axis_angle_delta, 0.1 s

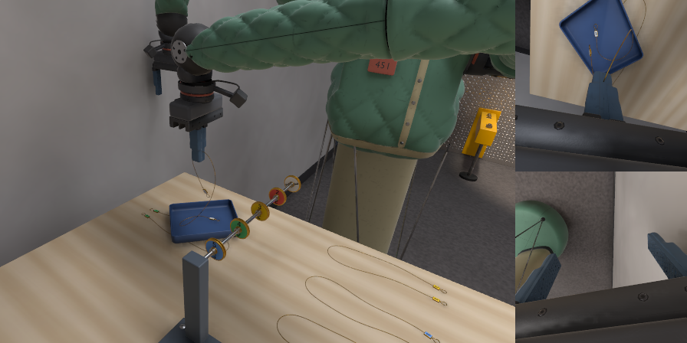R 200 -628 185, 0 0 -100, 0 -100 0, 110. L 523 -362 171, 0 0 -100, 99 -12 0, 0. Camera 1076 -40 473, -84 -29 -47, -36 93 7

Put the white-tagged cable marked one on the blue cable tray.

right position: 0.0 0.0 0.0
left position: -0.6 0.6 -0.9; rotation: -0.01 -0.03 1.00 14.5
